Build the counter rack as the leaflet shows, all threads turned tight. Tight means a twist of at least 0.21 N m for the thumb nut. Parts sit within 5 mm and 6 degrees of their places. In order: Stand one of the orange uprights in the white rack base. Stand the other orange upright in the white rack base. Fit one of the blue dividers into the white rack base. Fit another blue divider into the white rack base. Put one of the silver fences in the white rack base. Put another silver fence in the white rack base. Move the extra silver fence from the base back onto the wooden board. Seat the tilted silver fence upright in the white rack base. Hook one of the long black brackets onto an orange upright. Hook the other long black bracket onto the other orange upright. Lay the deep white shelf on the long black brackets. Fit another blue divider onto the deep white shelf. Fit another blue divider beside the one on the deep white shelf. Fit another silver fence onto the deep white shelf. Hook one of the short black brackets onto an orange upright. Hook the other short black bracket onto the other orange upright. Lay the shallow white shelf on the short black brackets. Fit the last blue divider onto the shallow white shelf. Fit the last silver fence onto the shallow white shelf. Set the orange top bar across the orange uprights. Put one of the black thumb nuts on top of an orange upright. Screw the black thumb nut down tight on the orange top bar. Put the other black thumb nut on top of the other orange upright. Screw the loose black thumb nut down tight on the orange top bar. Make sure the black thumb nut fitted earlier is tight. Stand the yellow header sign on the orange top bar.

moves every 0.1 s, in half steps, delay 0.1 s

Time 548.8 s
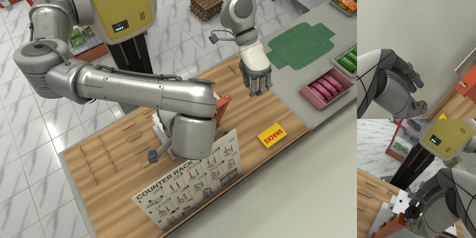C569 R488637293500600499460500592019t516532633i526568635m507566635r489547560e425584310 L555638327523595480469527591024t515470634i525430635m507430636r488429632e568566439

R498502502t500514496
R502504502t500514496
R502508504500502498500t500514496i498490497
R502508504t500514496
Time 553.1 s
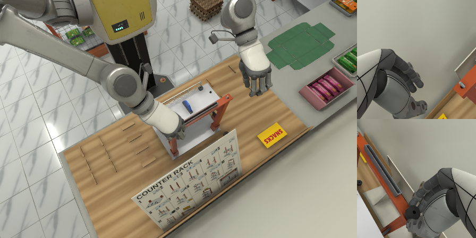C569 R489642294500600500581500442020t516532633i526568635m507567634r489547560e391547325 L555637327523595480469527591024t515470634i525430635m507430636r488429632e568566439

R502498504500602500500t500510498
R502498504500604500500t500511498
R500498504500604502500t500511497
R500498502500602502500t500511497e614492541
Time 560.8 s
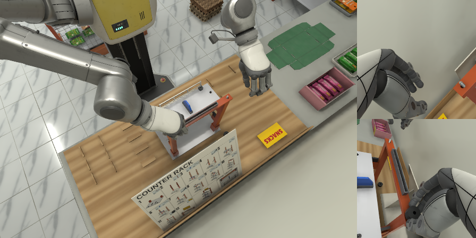C569 R489642293500600501599500485020t515532634i526568635m507567635r489547560e387553320 L555637327523595480469527591024t515470634i525430635m507430636r488429632e568566439

R498498502498526500500t500513496m500495498e567440562
R498496500498528500500t500513497e551458546
R498498502498526502500t500509498i499496499m500497499e519488514
R498500504500532500500t500508498
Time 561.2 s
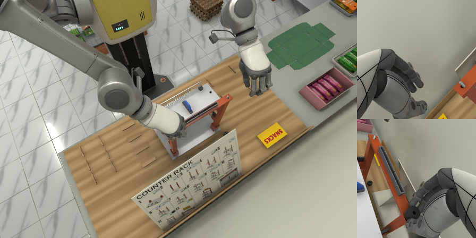C569 R489642293500600500594500466020t515532634i526568635m507567635r489547560e399540332 L555637327523595480469527591024t515470634i525430635m507430636r488429632e568566439

R496500504500560500500t500510498e460548447
R498498502500588498500t500511497i499495499m500496498e473560441
R498498502500600498500t500512497i499494498e509554453
R500498502500602500500t500513496i499493498m500495498
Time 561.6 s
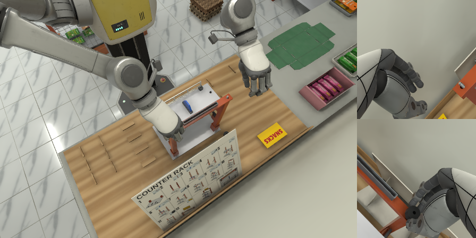C569 R488642293500600500565500424020t515532634i526569635m507567635r489547560e392548324 L554637327523595480469527591024t515470634i525430635m507430636r488429632e568566439

R502498502500602500500t500513496
R502496504498602502500t500513496
R500496504498602502500t500513496e612490539
R500498504500604502500t500513496
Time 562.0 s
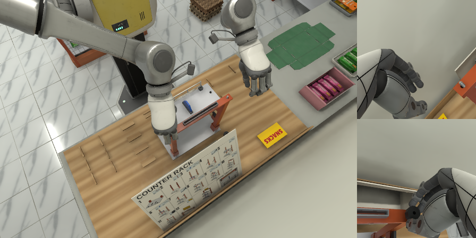C569 R489642293501600500497500400020t515532634i526568635m507567635r489547560e406548325 L555637327523595480469527591024t515470634i525430635m507430636r488429632e568566439

R498498504500602502500t500513496
R498496504502602502500t500513496e598526527
R498496502502602502500t500513496
R500496504502598502500t500513497
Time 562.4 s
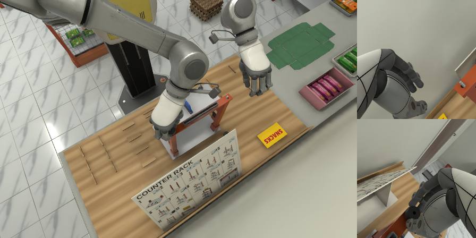C569 R489642293501600500430500429020t515532634i526568635m507567635r489547560e426550332 L555638327523595480469527591024t515470634i525430635m507430636r488429632e568566439

R500498504500580502500t500513497e565540513
R498498504500556500500t500512497
R498496504502530500500t499512496e529518507
Rt499512497
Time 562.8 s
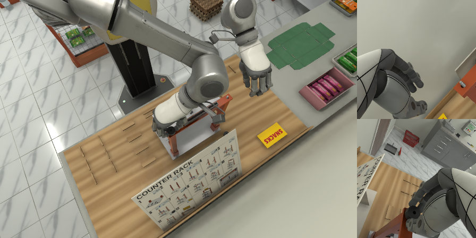C569 R489642293500600499404500472020t515532634i526568635m507567635r489547560e438556335 L555638327523595480469527591024t515470634i525430635m507430636r488429632e568566439

Rt499512497
Rt499508498i499496499m500497499
Rt499506498i499497499m500498499
R498496502500502500500t500502500i500499500m500499500
R498498502500500500500t500499500i500500499m500500499
R496498502500480500500i500501500m500500499
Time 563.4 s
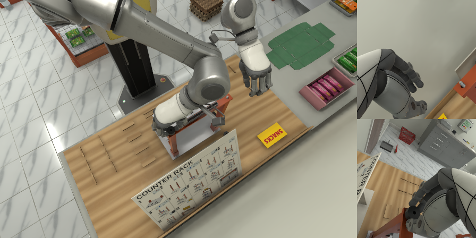C569 R489642294499600500403499475021t515531634i526569635m507568636r489547560e440557335 L555637327523595480469527591024t515470634i525430635m507430636r488429632e568566439

R496498502500454498500t500499500m500501500
R496498502500424498500i500501500m500501500
R496496500500402500500t500497500i500503500m500503500
R496498500500392500500t499495500i500504500m500506500r500498503e425466487
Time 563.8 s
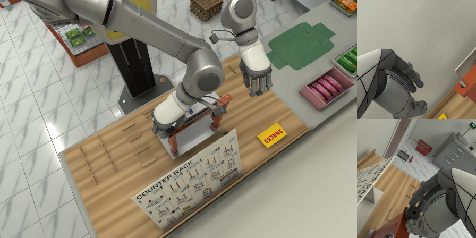C569 R489642294500600500411500454024t515530634i526570635m507569635r489547560e435552335 L555638327523595480469527591024t515470634i525430635m507430636r488429632e568566439

R496498502500392498500t499496500m500506500r500499505
R496500502500392498500t500499500m500503500r500499506
R496498502500392498500r500499506
R496500502500392498500r500499505e380530436
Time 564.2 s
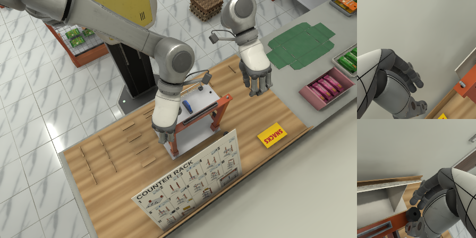C569 R489642293499600500479500402033t514526634i526574635m507575635r489546565e417546331 L555637327523595480469527591024t515470634i525430635m507430636r488429632e568566439

R494500501500392498500r500498504
R494500499502392498500
R494500499502394498500e413538466
R496498500502408496500r500500501
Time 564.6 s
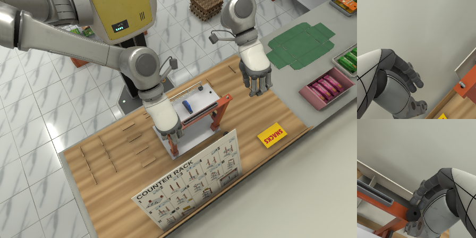C569 R489642294499600499547500412032t515526634i526574635m507575635r489544570e393553320 L555637327523595480469527591024t515470634i525430635m507430636r488429632e568566439

R498498500502422496500
R498498498502428498500
R500498496500430498500e485540472
R500498500500430498500e474586447
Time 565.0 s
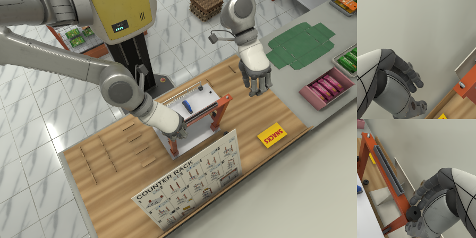C569 R488642294499600500594501465032t515526634i526574635m507575635r489543571e384556318 L555637327523595480469527591024t515470634i525430635m507430636r488429632e568566439

R496500500500428500500e479612437
R494500499500418500500
R496498502500408500500
R500498504502398502500
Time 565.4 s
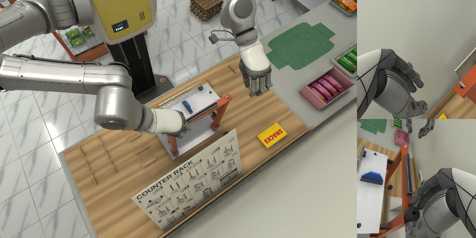C569 R489642293500600499598500518032t515526634i526574635m507575635r489543571e380575307 L555637327523595480469527591024t515470634i525430635m507430636r488429632e568566439

R502500504502392502500e592574474
R500500504502390502500
R500500504500390502500e623540500
R498500504500392502500
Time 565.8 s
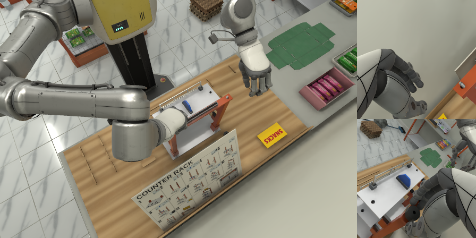C569 R489642293501600500559500581032t515526634i526574635m507575635r489543571e395590301 L555638327523595480469527591024t515470634i525430635m507430636r488429632e568566439

R498500504500392504500e628518525
R498500504500408504500
R500498504498430504500
R496498502498450504500e560502521
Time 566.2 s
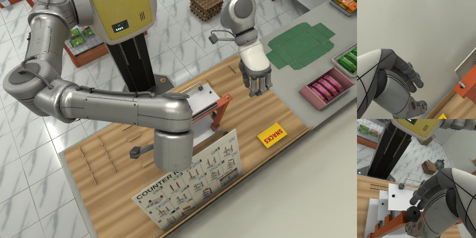C569 R489642294502600501488499599032t515526634i526574635m507575635r489543571e417594304 L555638327523595480469527591024t515470634i525430635m507430636r488429632e568566439

R494500499498466504500e546486521
R496500502498480504500
hold
hold
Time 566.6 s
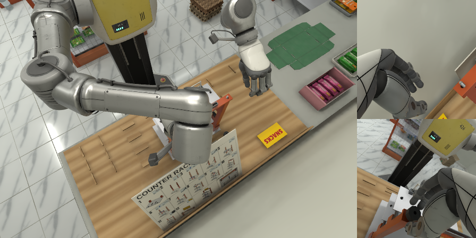C569 R489642293501600501463499593032t515526634i526574635m507575635r489543571e424592308 L555638327523595480469527591024t515470634i525430635m507430636r488429632e568566439

hold
Rt500501500i499499500m500499500
R496498502t501505500i499495500m500495500
hold
R496498502500502500500t501505500i500495500m500495500
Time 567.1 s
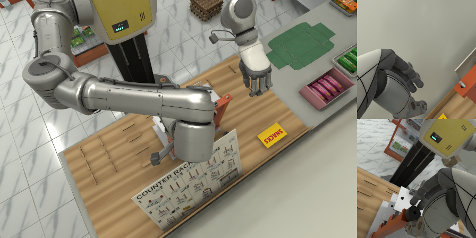C569 R489642294500600501461499592031t515527634i526574635m507575635r489543571e425592308 L555637327523595480469527591024t515470634i525430635m507430636r488429632e568566439

Rt501504500i500495500m500495500
Rt500499500i501500500m500495500
R496498502500502500500t500502500i500498500m500499500
R498498502500506500500t501507498i499496499m500498499r500500499
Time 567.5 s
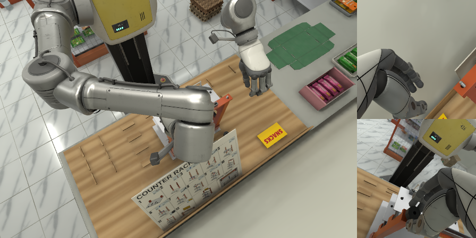C569 R489642294500600501462499592022t515530635i526569636m507568636r489543571e425592308 L555637327523595480469527591024t515470634i525430635m507430636r488429632e568566439

R498500502500520500500t501512497i499494498m500497498r500500497
R496500502498540500500t501509497i499495498e477494491
R496498502498566498500t501509497i499495498m500496498r500500497
R496498502500588498500t501511497i499494498r500500497e424486479
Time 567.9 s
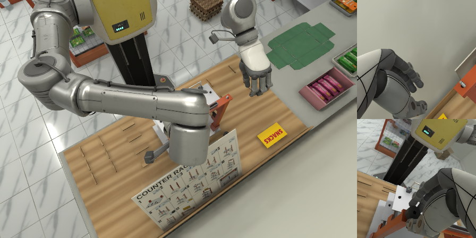C569 R489642294499600500477500597021t515532634i526569635m507568635r489543569e421591307 L555638327523595480469527591024t515470634i525430635m507430636r488429632e568566439

R494498501500600498500t501512497m500495498r500500497
R496496502500602498500t501513497i499493498r500500497e399474488
R496498502500604498500t501513497r500501497
R498498502500604496500t501513497r500501497e407454507
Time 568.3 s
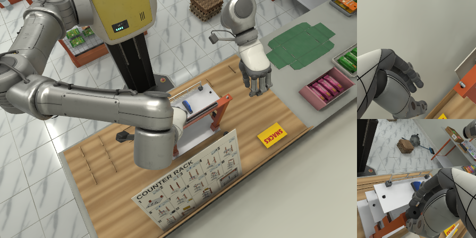C569 R489642293499600499543501590020t515532634i526569635m507568635r489544565e402586303 L555638327523595480469527591024t515470634i525430635m507430636r488429632e568566439

R498496502500604496500t501513496r500501497
R498496504500602498500t501513496e440426531
R500498504498598498500t501513496r500501498e468404547
R500498504498592498500t501513497
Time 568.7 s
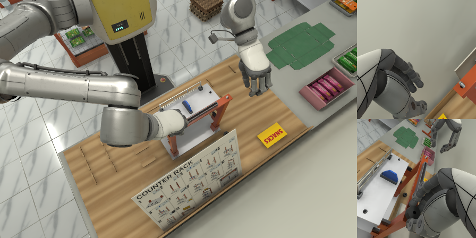C569 R489642293499600500593501536020t515532634i526569635m507568635r489545562e385574307 L554637327523595480469527591024t515470634i525430635m507430636r488429632e568566439

R499496506498570496500t501513497r500502499e529394568
R499496506498546498500t501513497
R500498504498532500500t501513496
R500498502498528500500t501513496
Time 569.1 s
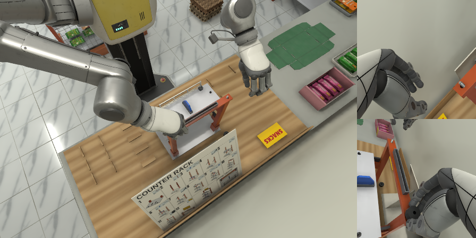C569 R489642293500600500599500485020t515532634i526568635m507568635r489547560e388552320 L555638327523595480469527591024t515470634i525430635m507430636r488429632e568566439

R500496502498526500500t501513496e564442560
R498496500498526500500t501511498i499494499m500496499e546462541
R498498504500526500500t501509498i499495499m500497499
R497500506502538500500t501509498
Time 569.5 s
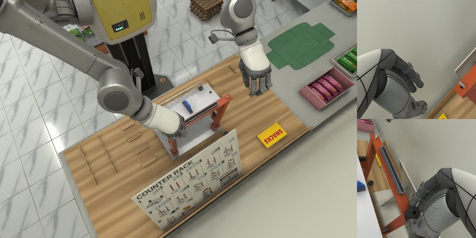C569 R489642293500600500594500466020t515532634i526569635m507568635r489547560e398541332 L555637327523595480469527591024t515470634i525430635m507430636r488429632e568566439

R496500504500568500500t501511498e458554443
R498498502498592498500t501512497m499496498e475566437
R498496500498602498500t501513496i499494498m499495498e515552455
R500498502500602500500t501513496i499493498
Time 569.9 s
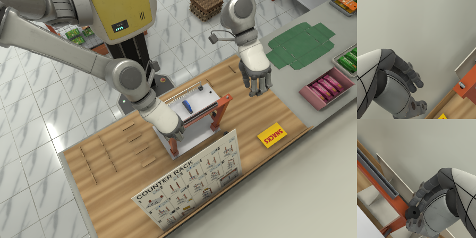C569 R489642294499600500576501435021t515532634i526569636m507568635r489547560e392549323 L555637327523595480469527591024t515470634i525430635m507430636r488429632e568566439

R502498504500602500500t501513496
R501496506500602502500t501514496e609484537
R500496504500602502500t501514496
R500496504500604502500t501514496e612502539
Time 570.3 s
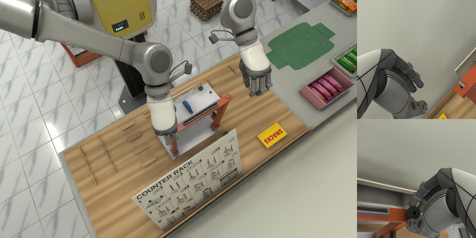C569 R489642293501600500503500400020t515532634i526568635m506567635r489547560e407549325 L555637327523595480469527591024t515470634i525430635m507430636r488429632e568566439

R498498502500604502500t501513496
R498496504500602502500t501514496
R498496504502602502500t501514496
R498498504502594502500t501514496e577544513
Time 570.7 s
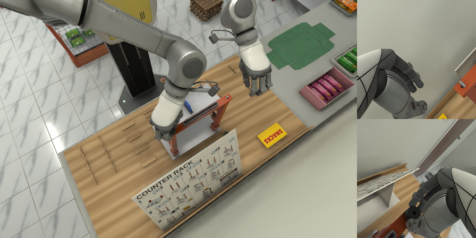C569 R489642293501600499434500425020t515532634i526568635m506567635r489547560e427551332 L555638327523595480469527591024t515470634i525430635m507430636r488429632e568566439

R498498504502576502500t501513496e565536515
R497496506502552502500t501513496
R497496506502526500500t501513497
Rt501513497
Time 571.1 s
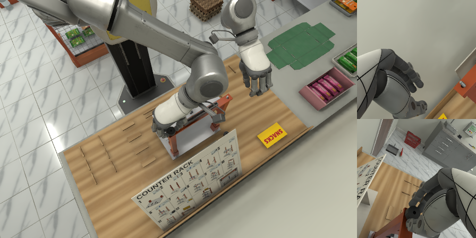C569 R489642293500600499405500468020t516532634i526569635m506568635r489547560e439557334 L555638327523595480469527591024t515470634i525430635m507430636r488429632e568566439

Rt501513497
Rt501509498i499494499m500497499
Rt500505498i499497499m500498499
R498498502500502500500t500501500i500499500m500499500
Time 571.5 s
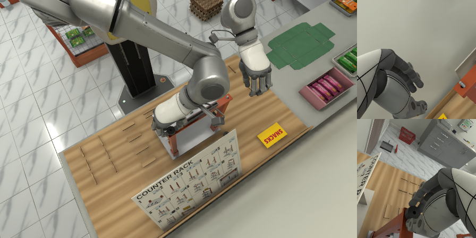C569 R489642294500600500403500474021t515532634i526569636m506568635r489547560e439557334 L555637327523595480469527591024t515470634i525430635m507430636r488429632e568566439

R498498502500496500500t500499500i500500499m500500499
R496498500500474500500i500501500m500501500e496492504
R496498500500446500500
R496498502500420500500t500499500i500501500m500501500
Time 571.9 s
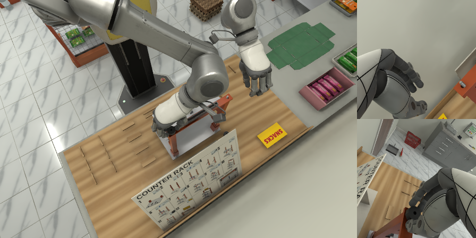C569 R489642293499600500405499467023t515530634i526570635m506569635r489547560e439556335 L555638327523595480469527591024t515470634i525430635m507430636r488429632e568566439

R496496502500400498500t499496500i500504500m500504500
R496498502500392498500i500505500m500506500r500498504e420466481
R496498502500392500500t499496500r500499505
R496500502500392500500t500499500m500502500r500499506
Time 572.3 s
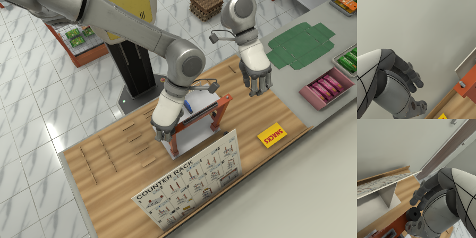C569 R489642293499600500456499410032t515527634i526574636m506574635r489546562e425548333 L555637327523595480469527591024t515470634i525430635m507430636r488429632e568566439

R496500502500392498500r500499506e394504458
R496500502502392498500
R496498502502392498500r500498504e380548436
R494498499502392498500m501500500
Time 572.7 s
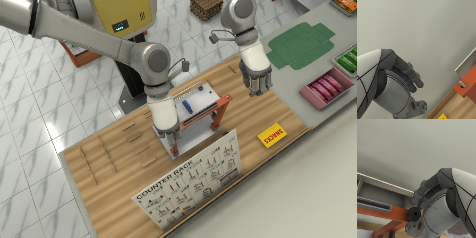C569 R489642294499600499523500403033t514526634i526575636m506575635r489544569e404548326 L555638327523595480469527591024t515470634i525430635m507430636r488429632e568566439

R494500497502398496500
R496498498502412496500e447524484
R498498500502420498500
R500496500500426498500e487518488
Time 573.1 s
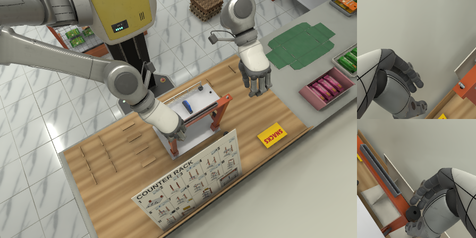C569 R488642294499600500583501444033t515526634i526575636m507575635r489543571e386556318 L554638327523595480469527591024t515470634i525430635m507430636r488429632e568566439

R500498498500430498500e478558461
R498500498500432500500e474596443
R496502498500426500500e487612440
R494500499502414500500
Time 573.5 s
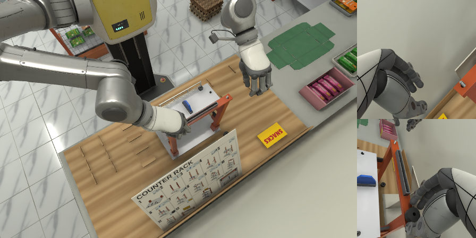C569 R489642293500600499600500499033t515526634i526575636m507575635r489543571e381566311 L555638327523595480469527591024t515470634i525430635m507430636r488429632e568566439

R496498504502404500500
R499498506502396500500
R502500504502392502500e597564481
R500500504502390502500
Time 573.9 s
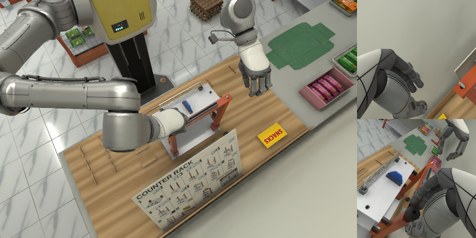C569 R488642293501600500576499565033t515526634i526575636m507575635r489543571e386585303 L554637327523595480469527591024t515470634i525430635m507430636r488429632e568566439

R500498504500390502500e624538504
R498500504500390504500e631526517
R498500504500396504500e626512526
R498500504500416504500
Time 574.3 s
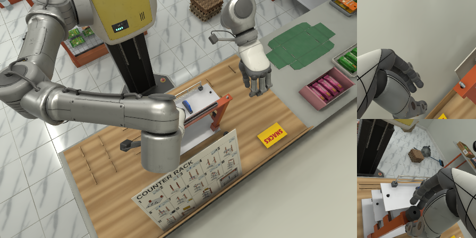C569 R489642293502600501517499599033t515526634i526575636m507575635r489543571e408593303 L555638327523595480469527591024t515470634i525430635m507430636r488429632e568566439

R498498504498436504500
R496500502498454504500e556502520
R496500502498470504500e540488521
R496500502498486504500
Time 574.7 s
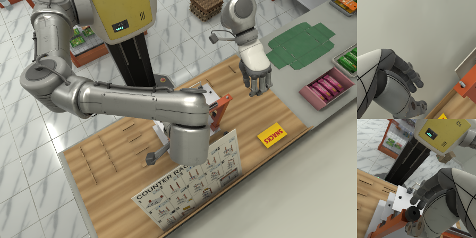C569 R489642293501600502465499594033t515526634i526575636m507575635r489543571e423594306 L555638327523595480469527591024t515470634i525430635m507430636r488429632e568566439

R496498502498494502500
hold
hold
Rt501503500i500497500m500498500
Rt501506500i500494500m500495500
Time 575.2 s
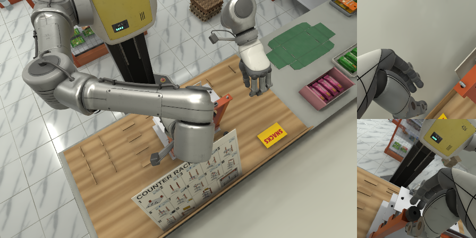C569 R489642293500600501461499592033t515526634i526575636m507575635r489543571e425592308 L555637327523595480469527591024t515470634i525430635m507430636r488429632e568566439

R498498502500502500500i500494500
Rt501505500i500494500m500495500
Rt500499500i500494500m500495500
Rt500502499i499498499m500499499
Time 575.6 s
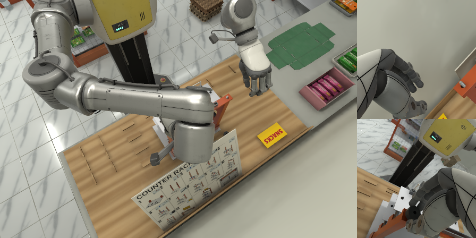C569 R489642293500600501462499592023t515531635i526570636m507571635r489543571e425592308 L555637327523595480469527591024t515470634i525430635m507430636r488429632e568566439

R496500502498502500500t501507498i499497499m499498499r500500499
R498500502498506500500t501514496i499496498m499497498r500500497
R498498502500520500500t501515496i499493498m499495498
R498498502500540500500t501511497i499494498r500500497e479496494
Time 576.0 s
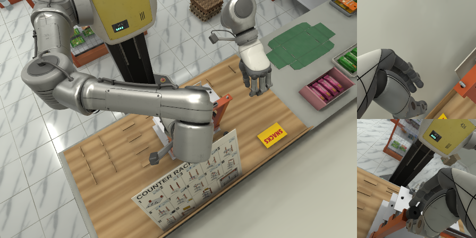C569 R489642293500600500464500593022t515532634i526569636m507570635r489543570e424592307 L555637327523595480469527591024t515470634i525430635m507430636r488429632e568566439

R496498502500566498500t500508498m500497499r500500497
R496498504500588498500t500508498r500500497e422486479
R496498502500600498500t500509498r500500497
R496496502500602498500t500511497m500496499r500501497e401472489
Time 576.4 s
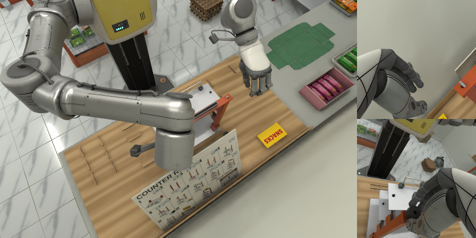C569 R489642293500600500498500600020t516532634i526568635m506569635r489543566e413590304 L555638327523595480469527591024t515470634i525430635m507430636r488429632e568566439

R496498502500602498500t500513497i499493498r500501497
R498498502500602498500t500512497e407458507
R498498502500604496500t500512497r500501498e419442519
R498498502500602496500t500512497
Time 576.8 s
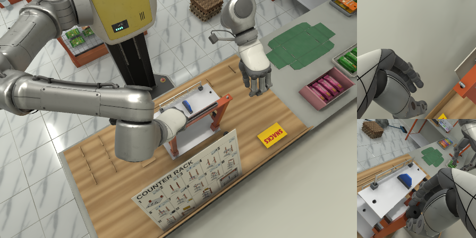C569 R489642293499600500573501568020t516533634i526568635m506569635r489544562e392582304 L555637327523595480469527591024t515470634i525430635m507430636r488429632e568566439

R498498504498596498500t500512497i498493498r500501499e467410545
R502498504498590498500t500512497r500502499
R502498504498572498500t500512497e529394564
R500496504498546498500t500512497
